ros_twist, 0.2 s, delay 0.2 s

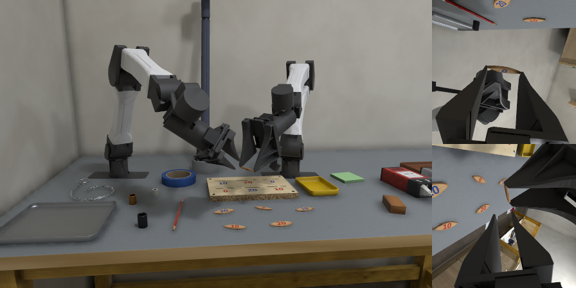R 347 84 131, -10 82 -57, -43 48 76, 22. L 319 127 114, 63 -67 -39, 72 69 -2, 46. Camera 1044 43 334, -98 0 -22, 0 100 0

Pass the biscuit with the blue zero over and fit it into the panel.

right_twist: {linear: {x: -0.030, y: 0.048, z: -0.013}, angular: {x: 0.06, y: 0.01, z: 0.03}}
right_gripper: {position: 0.022}
left_twist: {linear: {x: 0.000, y: 0.000, z: 0.000}, angular: {x: 0.00, y: 0.00, z: 0.00}}
left_gripper: {position: 0.045}
